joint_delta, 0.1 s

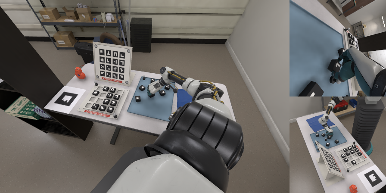R joints -3 59 69 105 -62 -116, 370 -541 42, 39 -11 -91, 28 96 0, 21, tips 15 20 124, 15 70 125, 7 43 71, -10 40 64, -21 40 57. Torso joints 415. Base. Head -50 51. Camera 42 -65 732, 40 -48 -78, -77 -64 0

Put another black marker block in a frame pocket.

R449567567559535538485t501520495i503481495m500500497r500500497l501501498 B500500500
